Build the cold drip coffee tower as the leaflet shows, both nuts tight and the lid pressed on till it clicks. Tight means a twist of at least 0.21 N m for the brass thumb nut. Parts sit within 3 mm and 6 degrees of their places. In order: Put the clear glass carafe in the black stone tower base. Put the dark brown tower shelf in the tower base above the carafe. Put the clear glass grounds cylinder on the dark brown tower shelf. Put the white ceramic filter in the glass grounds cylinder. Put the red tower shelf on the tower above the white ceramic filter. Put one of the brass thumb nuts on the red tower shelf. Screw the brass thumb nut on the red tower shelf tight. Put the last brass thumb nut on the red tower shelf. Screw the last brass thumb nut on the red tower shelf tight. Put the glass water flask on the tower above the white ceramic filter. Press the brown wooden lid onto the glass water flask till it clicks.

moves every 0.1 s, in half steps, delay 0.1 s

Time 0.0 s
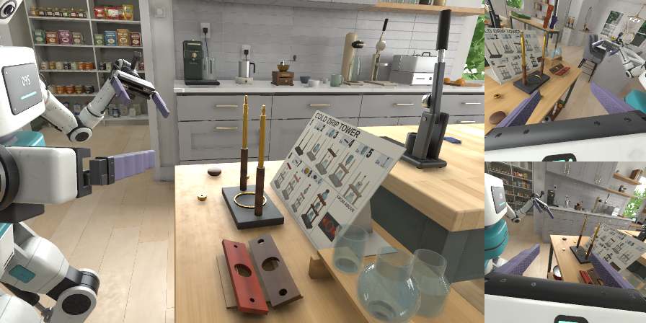C521 R450539354514524596599496487128e379563294 L428546485551537422433461437128e343577534

hold
B505500500
B516500500
B531500500
B545500500
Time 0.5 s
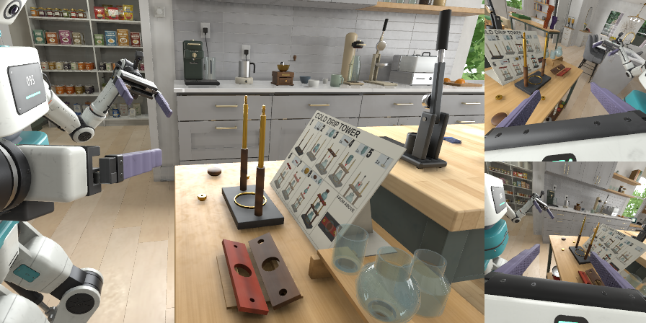C521 R454539355514524596599496487128e381563295 L431546486551537423433462437128e346577535

B554500500
B556500500
B553500500
B546500500
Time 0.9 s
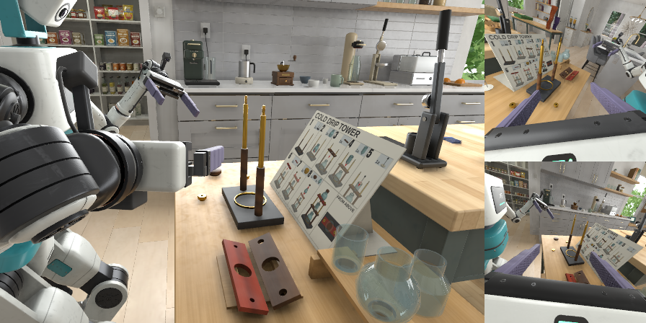C521 R477539362514524596599496487128e402563302 L454547493551537422433461437128e367577541

B534500500
B519500500
hold
hold
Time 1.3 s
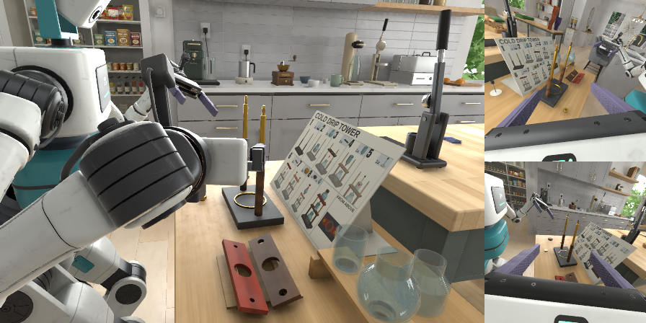C521 R490539365513524596599497487128e417563306 L467547496551537422433461437128e382577546

hold
hold
hold
hold
R525508505
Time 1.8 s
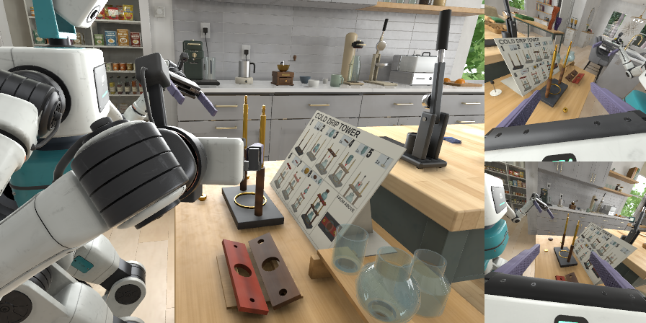C521 R489539365514524596599496487128e417563306 L466546496551537422433461437128e381577545

R556514510
R581518515
R595518519500500500490
R598514519500504500500
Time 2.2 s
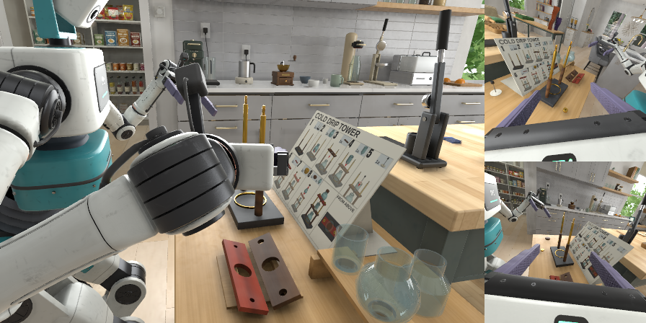C521 R499542367513524596599496488128e423559304 L466546496551537422433461437128e381577545

R594512517498506501482
R590512513494516505500
R590510507491528511494e525440492
R583510505490534513500
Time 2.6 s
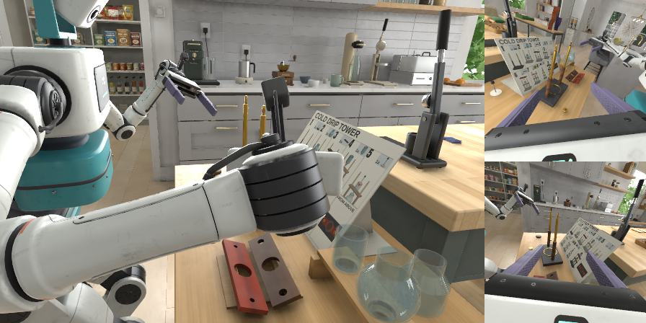C521 R522545371519527594598499481104e437542302 L466546496551537423433461437128e381577545

R575510502489534515493
R568510500489534515500
R566510497488536513493
R561512495488536513500
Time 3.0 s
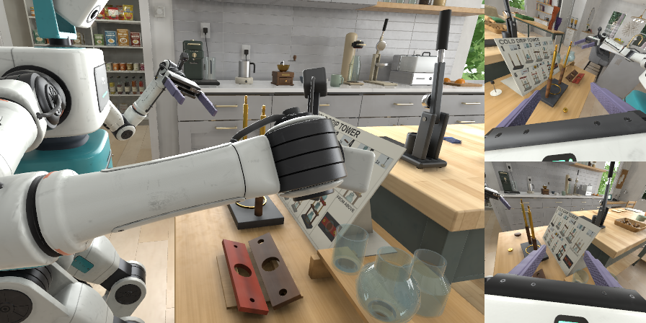C521 R536547371535537586592507461097e439535302 L466546496551537422433461437128e381577545

R560512493489534515492
R559516492489534515500
R557518490489534515500
R555522490489534515500
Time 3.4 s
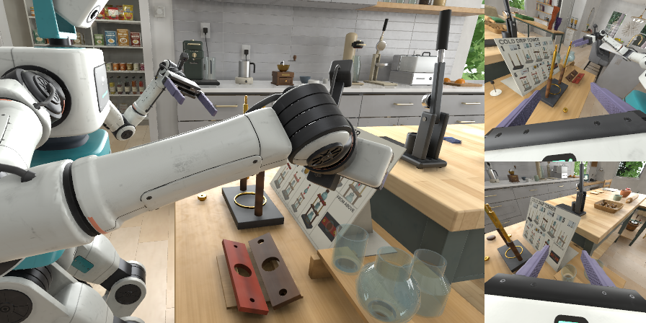C521 R549550370550549572578512438082e444536304 L466546496551537422433461437128e381577545

R553524489489534515500
R551528488489534515500
R548532488488534513503
R545536488488534513500
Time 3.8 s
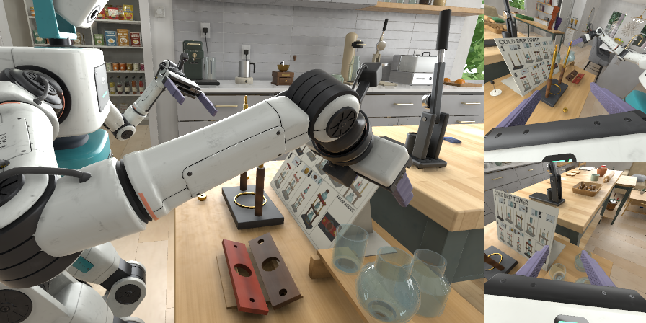C521 R560556368559560553558514420082e453539310 L466546496551537422433461437128e381577545

R543538489489534515500
R540540492489532515495
R536542493488532513500
R533544493488534513500
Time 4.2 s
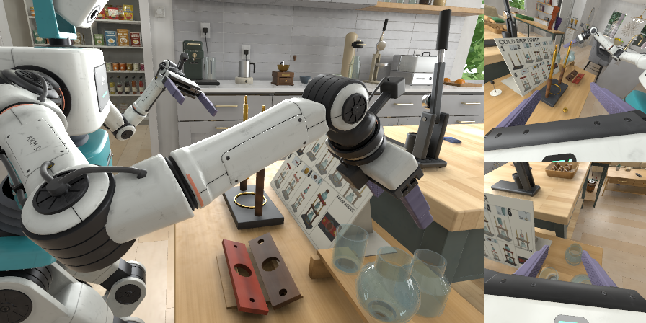C521 R570564366562571533536511407085e462542318 L466546496551537422433461437128e381577545

R533544493489534515500
R532544494489532515500
R529546494489532515500
R523538496491526511500
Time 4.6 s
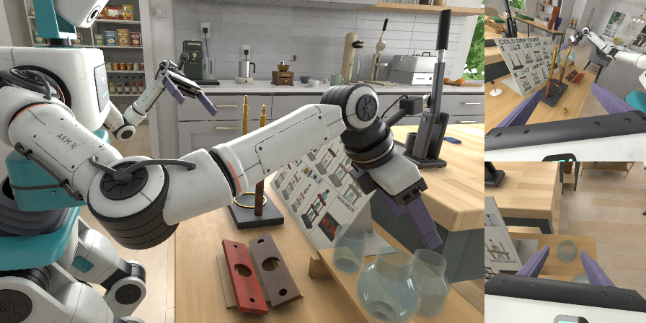C521 R577574364559580511511506401080e471543329 L466546496551537423433461437128e381577545

R516528497492520506500
R507516496495512504500
hold
hold
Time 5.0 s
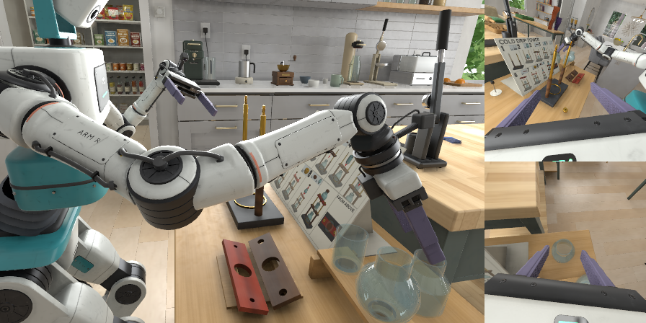C521 R581580364555584498495500400080e477542337 L466546496551537422433461437128e381577545

hold
hold
R510518502
R520534504
R524540506
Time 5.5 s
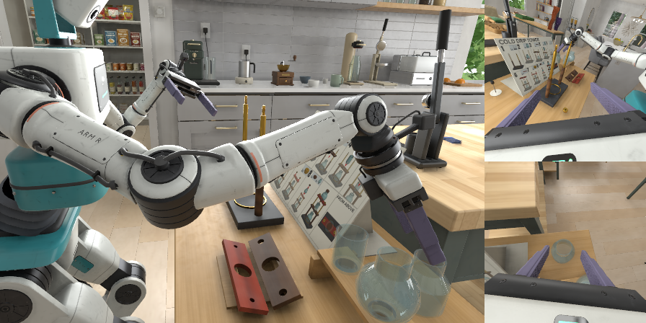C521 R582581364555584497495500400080e477543338 L466546496551537422433461437128e381577545

R522536505
R518528500
R513522500
R508510501
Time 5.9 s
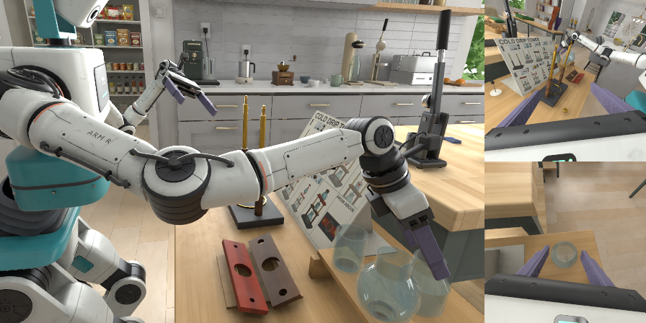C521 R586589364554584498495500400080e479544343 L466546496551537422433461437128e381577545

R503504500
hold
R500500500498500501466
hold
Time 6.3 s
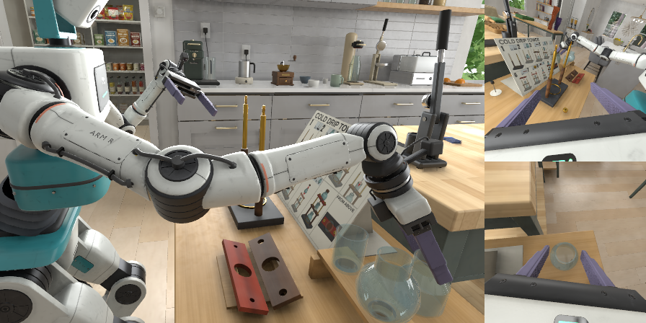C521 R587591364555584497495500400080e479544344 L466546496551537422433461437128e381577545

R498500501500500500500
R499500498
hold
hold
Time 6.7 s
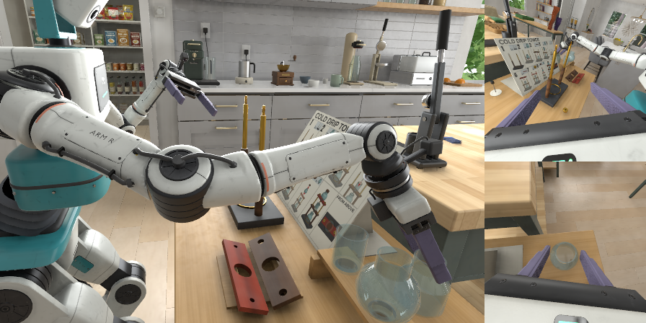C521 R587591364554584497495500400066e479544344 L466546496551537422433461437128e381577545

hold
hold
R500500500500500500494
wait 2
R500472503500498500500
R498442504500496500500
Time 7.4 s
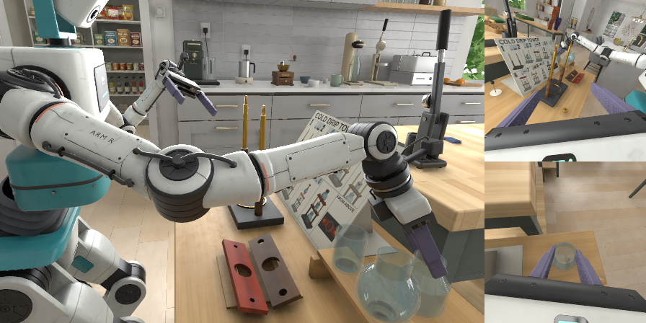C521 R587591364554584497495500400051e479544344 L466546496551537422433461437128e381577545

R497412505500492500500
R494400508500490500500
R488394513502488499500
R480396517502488499500
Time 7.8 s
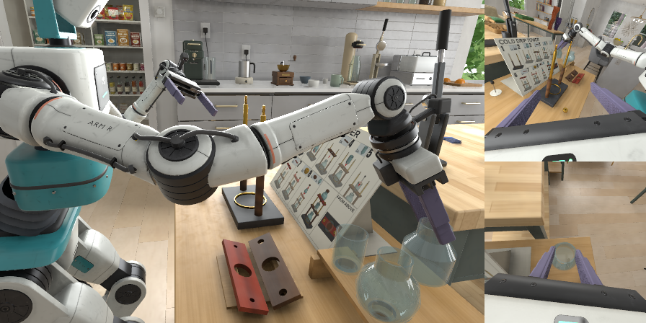C521 R586571366554584501501500400051e481537344 L466546496551537422433461437128e381577545

R469402522500488500500
R457410526500488500500
R441420532500488500500
R429434537500488500500
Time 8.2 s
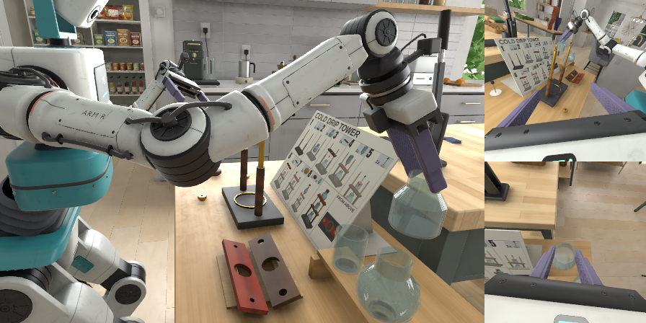C521 R578550371554584506510500401051e481530341 L466546496551537422433461437128e381577545

R419452543500488500500
R413468546501488502500
R407484548501488502500
R404494548501488502500
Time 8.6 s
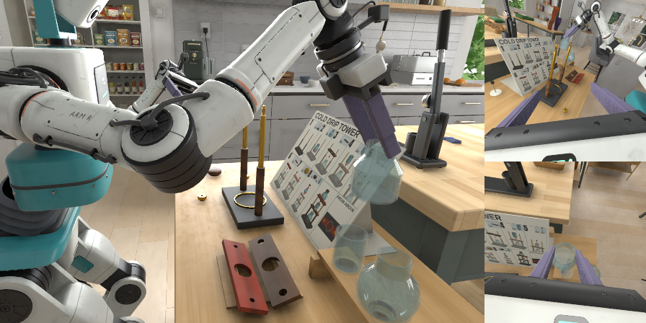C521 R560541380554583510519500402051e478529335 L466546496551537422433461437128e381577545

R404504548500488503500
R405512549500488503500e486506480
R407520551501488502500e486504480
R408524552501488502500e487504482
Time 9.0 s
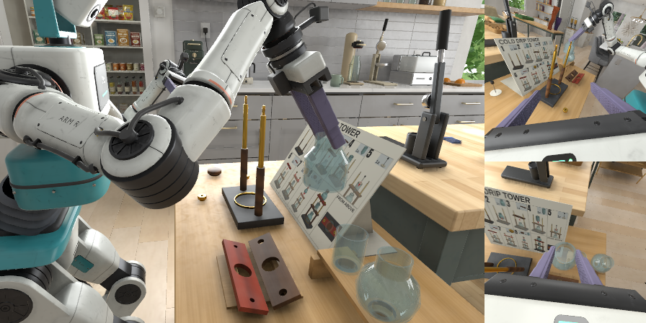C521 R539541391553583515528499404051e474531330 L466546496551537422433461437128e381577545

R411528555500488503500e491494487
R412532557500488503500e495496491
R413536558501488502500
R416540559501488502500
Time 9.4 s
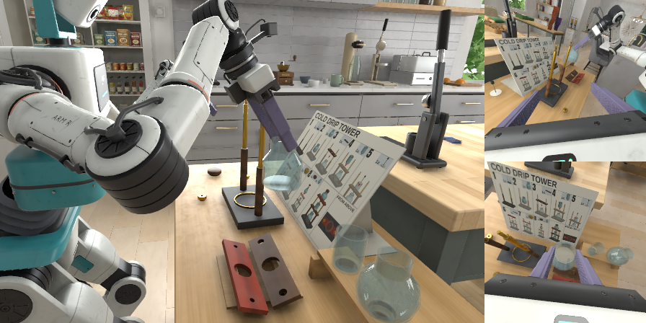C521 R520548402552583519536499407051e472531327 L466547496551537422433461437128e381577545

R420542563501488502500
R425544567501488502500e518502527
R434548570500488503500e523496536
R440548572500490503500
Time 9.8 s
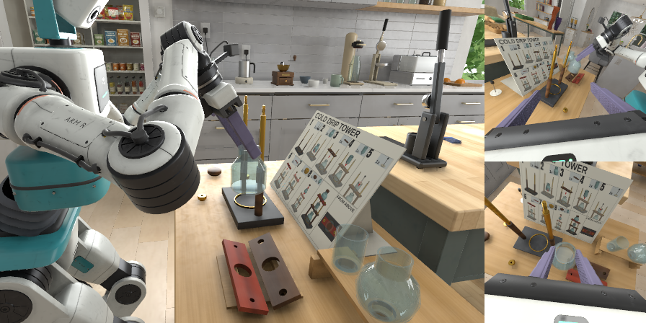C521 R503557416550584524544500410051e475533331 L466546496551537422433461437128e382577546

R453550580501492502500
R469552584e531508573
R498548586500498500500e528502573
R523544585e521512571
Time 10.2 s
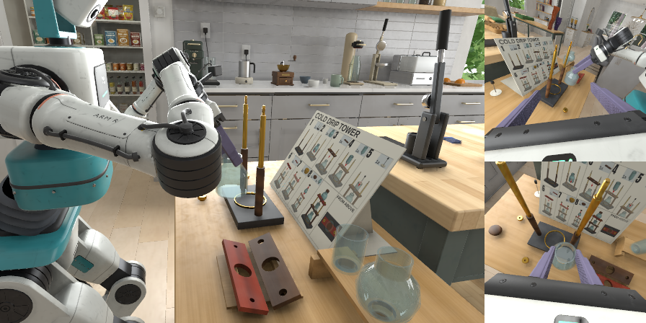C521 R495568434548584526548500412051e482536345 L466546496551537422433461437128e381577545

R548540577e512520561
R562536566e506516544
R556532544
R542528525
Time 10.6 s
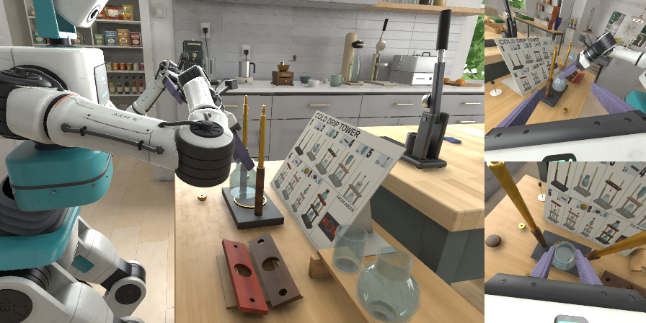C521 R505578450547584526548500412051e485538359 L466546496551537423433461437128e381577545

R523514509
R508504501
hold
hold
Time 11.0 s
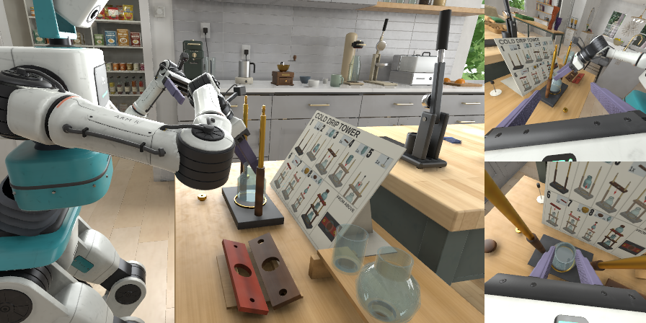C521 R509581452548584526549500413051e485540361 L466546496551537422433461437128e381577545

R498506501
R496514501
R496518501
R498516501
R500510500
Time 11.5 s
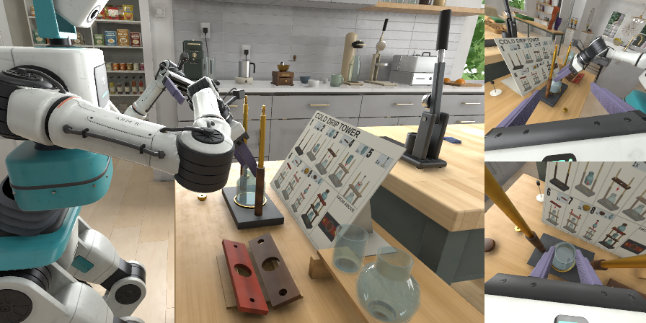C521 R508583452548584526548500413051e485542361 L466546496551537422433461437128e381577545

hold
hold
R500502500500500500519
hold
hold
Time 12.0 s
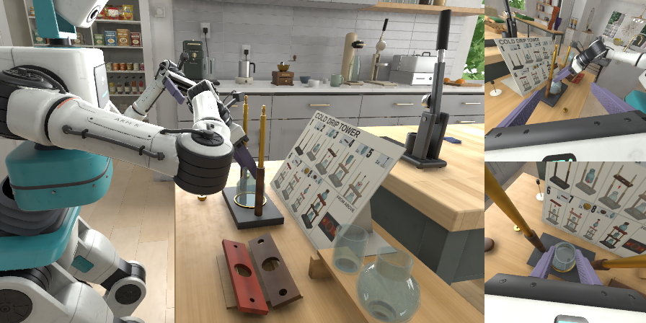C521 R508584452548584526548500413051e485542361 L466546496551537422433461437128e381577545

hold
hold
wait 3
R489480493
R476458487500500500503
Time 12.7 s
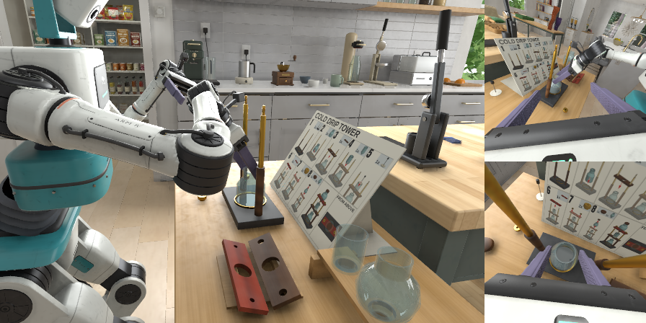C521 R508584452548584526548500413070e485543361 L466546496551537422433461437128e381577545

R458446478
R447446469500500500508
R465454443
R491464418498502501500
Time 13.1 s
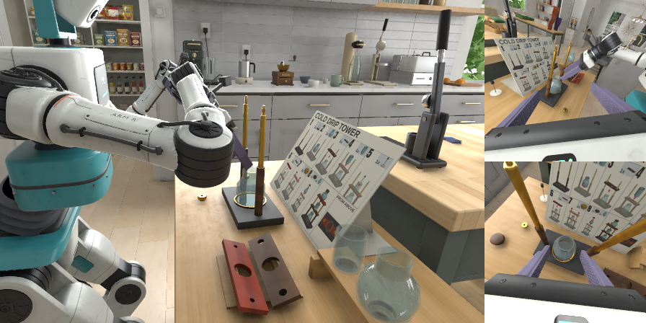C521 R499573446548583527549500413078e485538359 L466546496551537422433461437128e381577545

R516476408499508498500
R533482406500514497500
R544486407500518497500
R551486409502520496505
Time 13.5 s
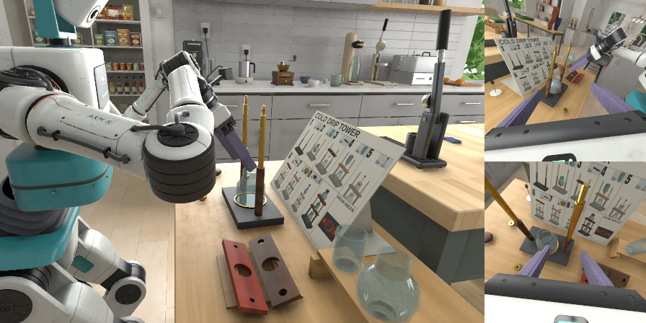C521 R503568426551583524542500409078e480535341 L466546496551537422432461437128e381577545

R556486412502520496500
R556488412500520494500e457484437
R556488415500520494500
R556486421500518494497
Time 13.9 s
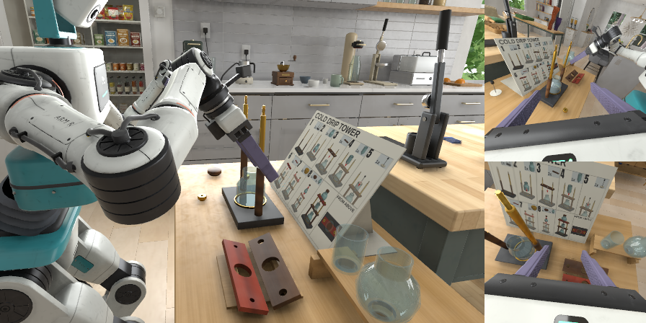C521 R515565407557580517528500404083e471533325 L466546496551537422433461437128e381577545

R545490435500516497500
R530492456500512497500
R516494479500506497507
R505498493
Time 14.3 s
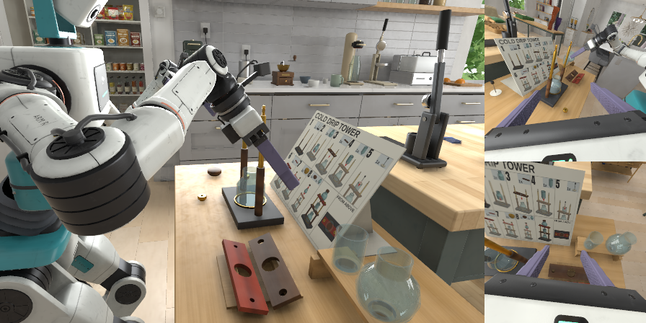C521 R524563394560579511518500402080e464531318 L466546496551537422433461437128e381577545

hold
hold
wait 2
R500496500 L500496500
R500486500e500484500 L500486500e501486502
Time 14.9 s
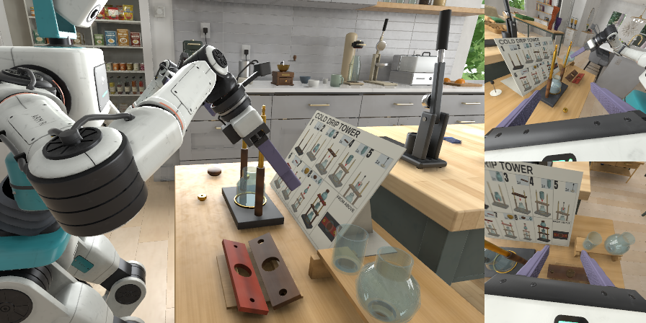C521 R524563394561579511518500402080e463531317 L466546496551537422433461437128e381577545

R500470500e500468500 L500472500e500472500
R500458500e500458500 L500458500e501460502
R500450500e501456502 L500448500e504454505
R500450500e501456502 L500450500e504454505
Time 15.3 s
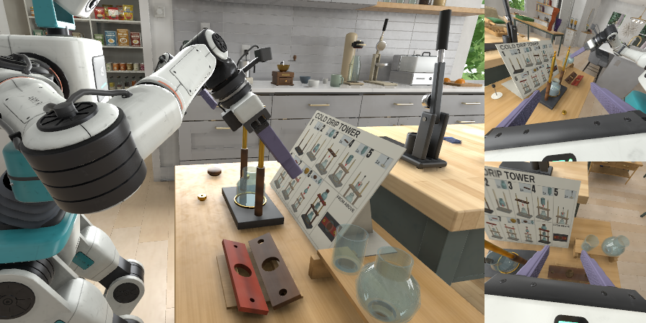C521 R524555394561579511518500402080e464525317 L466539496551537422433461437128e382571546

R500456500e501458502 L500458500e501458502
R500462500e500462500 L500462500e499462498
R500462500e500462500 L500462500e499462498
R500464500e500460500 L500464500e499462498
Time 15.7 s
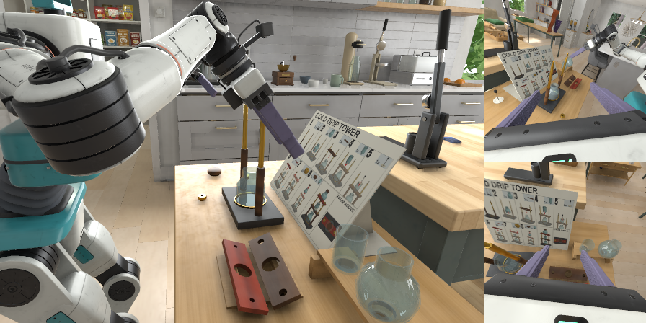C521 R524545394561579511518500402080e464516317 L466529496551537422433461437128e382562546

R500464500e499460498 L500464500e499462498
R500460500e500460500 L500460500e500460500
R500460500e500462500 L500460500e500460500
R500468500e499464498 L500468500e496464495
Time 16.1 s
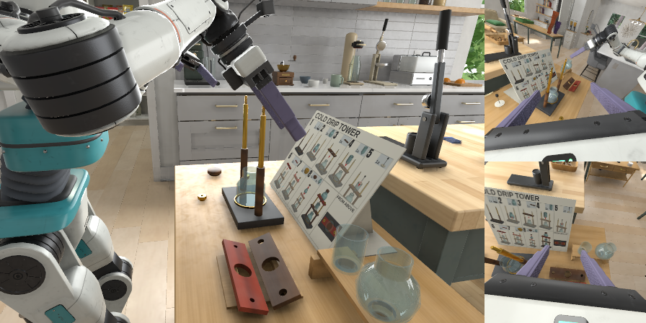C521 R524537394561579511518500402080e464507317 L466521496551537422433461437128e382553546

R500484500e497474497 L500484500e495478494
hold
hold
hold
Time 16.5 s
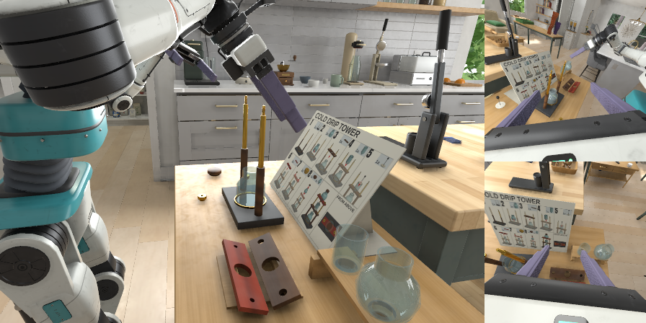C521 R524534394561579511518500402080e463502317 L466518496551537422433461437128e381548545

L500498500
hold
R499508498503504503500
R499520496507514505500
R498536491511522507500
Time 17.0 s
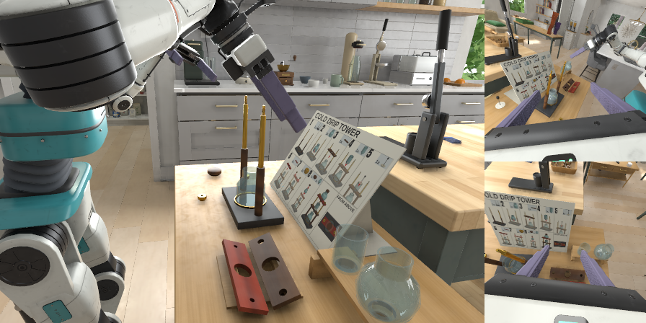C521 R524534394560579511517501401080e463502317 L466518496551537422433461437128e381548545

R497546490514528507495
R497552487515532508500
R497552487518532508488
R494552487518532508500
